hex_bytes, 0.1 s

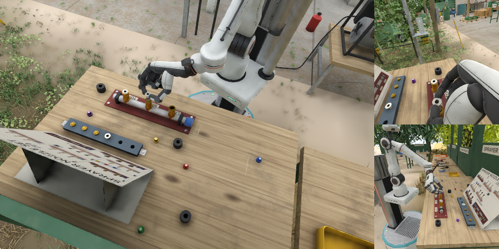R -95 662 554, -48 73 -48, -71 0 70, 6, tips 25 45 154, 25 83 157, 9 63 94, -15 59 84, -31 57 76. Camera 767, 8 83 55, 100 -9 0

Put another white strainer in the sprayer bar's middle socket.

7F57FD811800800800FFF800800800800800800800800800800800800800800800
